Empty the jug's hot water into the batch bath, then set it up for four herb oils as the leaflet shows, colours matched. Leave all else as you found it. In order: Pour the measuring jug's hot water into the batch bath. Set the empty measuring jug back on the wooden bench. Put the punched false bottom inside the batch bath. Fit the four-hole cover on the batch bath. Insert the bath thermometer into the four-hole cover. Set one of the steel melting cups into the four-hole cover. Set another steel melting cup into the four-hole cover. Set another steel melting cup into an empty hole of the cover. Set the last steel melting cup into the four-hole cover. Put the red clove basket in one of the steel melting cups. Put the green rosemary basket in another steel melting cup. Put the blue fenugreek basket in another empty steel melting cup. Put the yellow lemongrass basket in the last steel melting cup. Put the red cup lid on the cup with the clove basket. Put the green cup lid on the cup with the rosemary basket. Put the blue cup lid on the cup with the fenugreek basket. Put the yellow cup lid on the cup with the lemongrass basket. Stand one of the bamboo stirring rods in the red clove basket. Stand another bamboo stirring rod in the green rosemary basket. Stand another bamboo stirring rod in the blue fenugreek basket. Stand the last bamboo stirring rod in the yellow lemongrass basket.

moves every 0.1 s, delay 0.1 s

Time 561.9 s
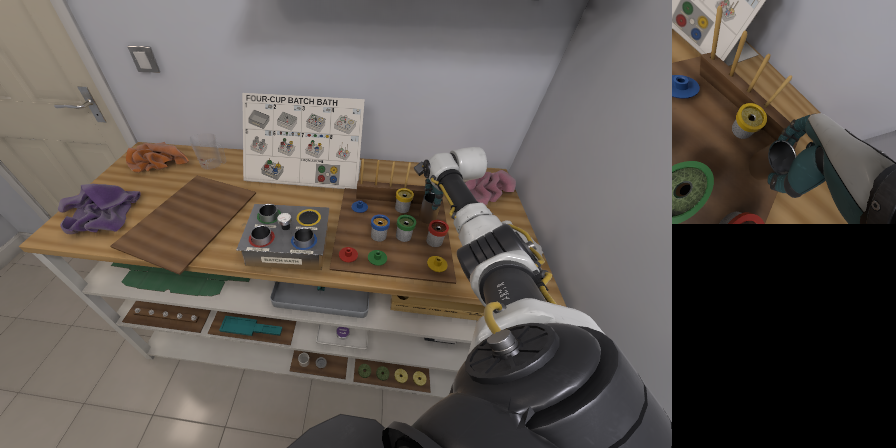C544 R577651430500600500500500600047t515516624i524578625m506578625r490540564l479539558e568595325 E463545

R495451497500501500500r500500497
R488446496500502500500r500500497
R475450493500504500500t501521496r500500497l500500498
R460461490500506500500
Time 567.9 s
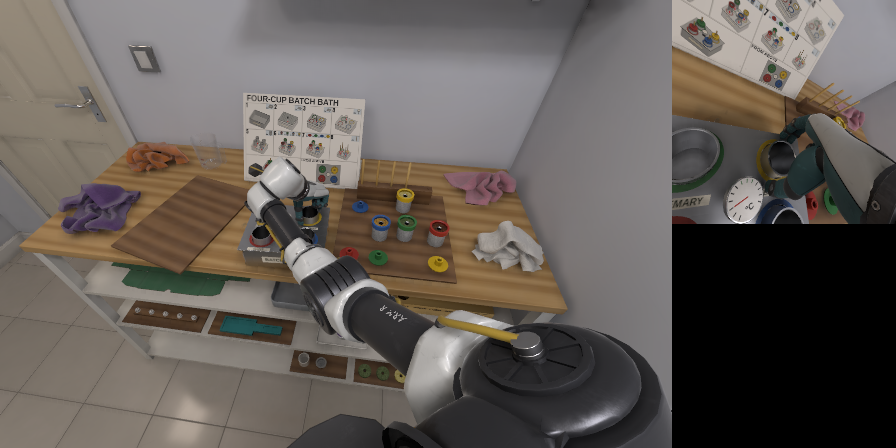C544 R485649413501600500550500586067t515505625i524587626m506587625r490541560l478540554e505605318 E463545

R513470498500502500500
R532477496500505500500r500500502
R549490494500508500500
R557499493500509500500r500499501
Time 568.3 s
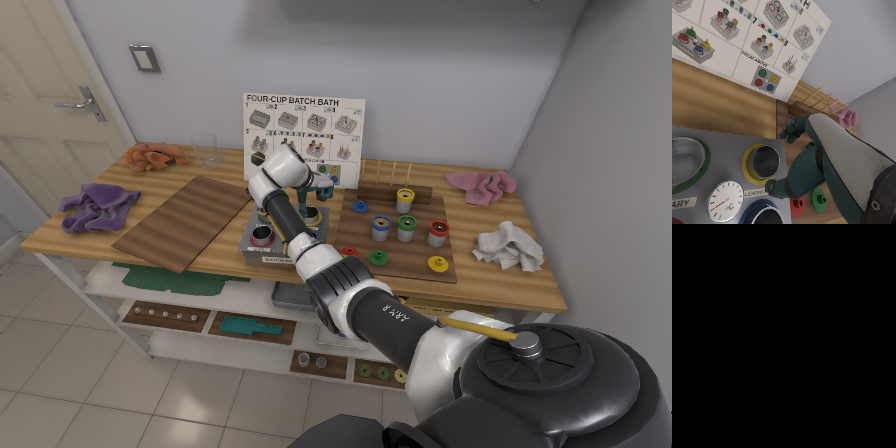C544 R491641413501600500553500585066t515506625i524587626m506588625r490541564l478539559e508606318 E463545

R559502493500510500500i500501500r500499501
R557504493500509500500
R556503493500509500500
R557504493500510500500
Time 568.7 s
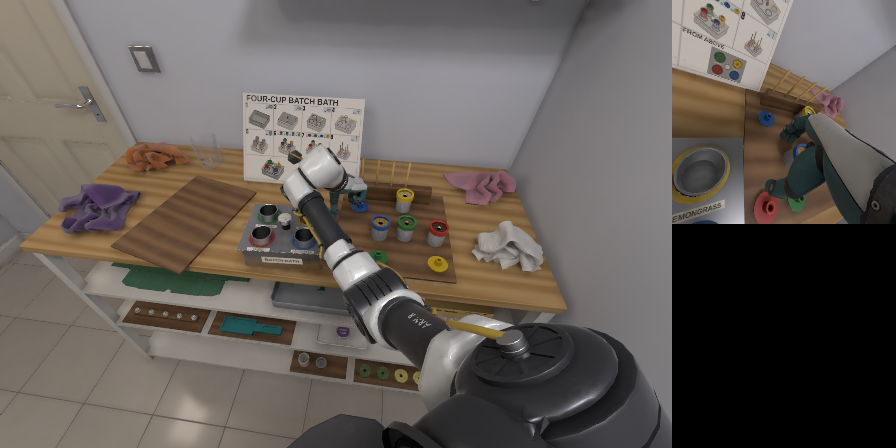C544 R513642411501600500563500578067t515506625i524588626m506588625r490540566l478539559e523613317 E463545

R557503493500510500500
R559504493500510500500
R559503493500509500500
R558503493500509500500
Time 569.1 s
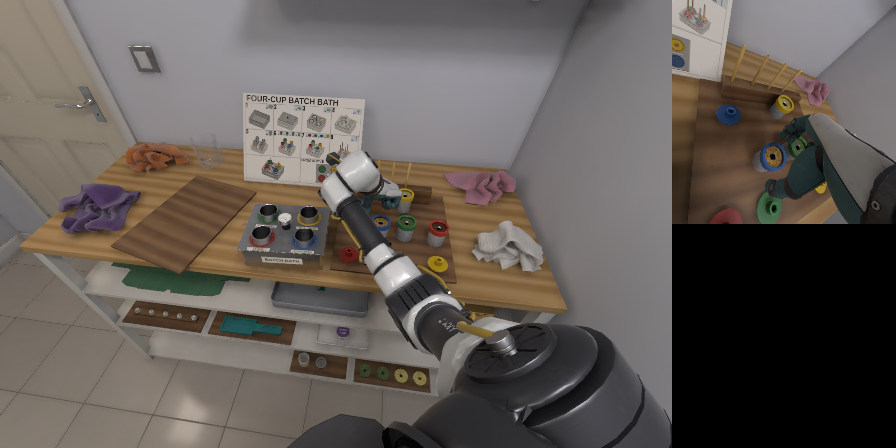C544 R535644409500600500573500569067t515506625i524588626m506588625r490540566l478539559e541615316 E463545

R557503493500510500500t500499500m500501500
R557503493500510500500
R554503494500509500500
R550502494500508500500
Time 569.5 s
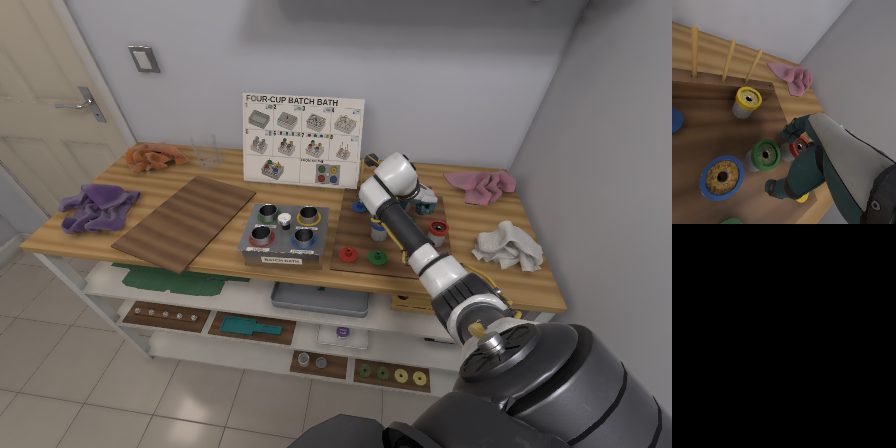C544 R558647407500600500581500559067t515506625i524588626m506588625r490540566l478539559e560612315 E463545

R539502495500506500500
R529500496500505499500
R518500497
R508499498500502500500
